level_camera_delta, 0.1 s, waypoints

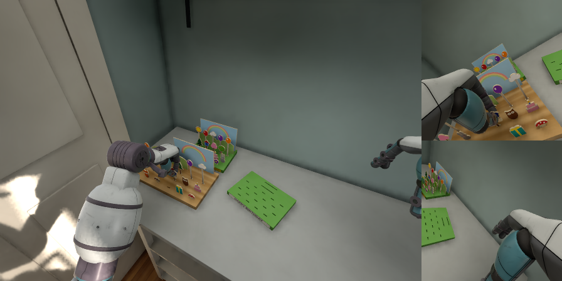R 444 361 305, 0 100 0, 13 0 99, 119, tips 21 -14 152, 30 130 154, 6 130 155. L -146 555 529, 7 98 16, -38 18 -91, 0, tips 21 -50 153, 25 -68 155, 9 -54 82. Base. Head 7 37. Camera 684, 0 61 79, 100 0 0

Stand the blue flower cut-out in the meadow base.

R500500500500500500500 L602493479497510501500t501489497i502511496m500499497 B500500500 E499500
